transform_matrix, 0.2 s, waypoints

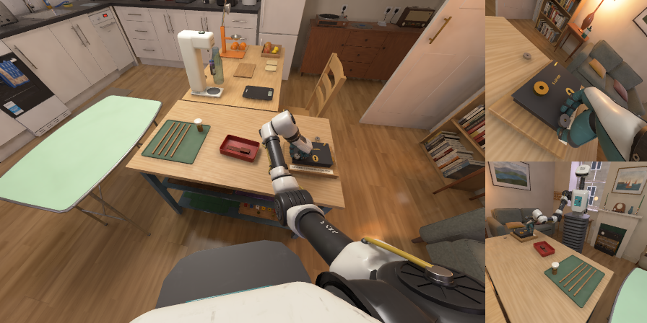R 532 -346 837, 0 0 -100, -23 -97 0, 29, tips 13 24 124, 24 69 125, 6 68 125, -10 42 57, -22 41 51. Base. Head -9 50. Camera 92 -15 1424, 60 -9 -80, -15 -99 1
matrix: 0.973 -0.231 0.002 0.532 -0.231 -0.973 0.004 -0.346 0.001 -0.004 -1.000 0.837; gripper: 0.029; thumb: 0.013 0.024 0.124; index: 0.024 0.069 0.125; middle: 0.006 0.068 0.125; ring: -0.010 0.042 0.057; little: -0.022 0.041 0.051
base: 0.000 0.000 0.000
head: -0.151 0.872

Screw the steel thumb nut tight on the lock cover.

matrix: 0.944 0.331 0.000 0.532 0.331 -0.944 0.002 -0.346 0.000 -0.002 -1.000 0.837; gripper: 0.033; thumb: 0.014 0.022 0.124; index: 0.024 0.070 0.125; middle: 0.006 0.071 0.125; ring: -0.010 0.041 0.063; little: -0.022 0.040 0.055
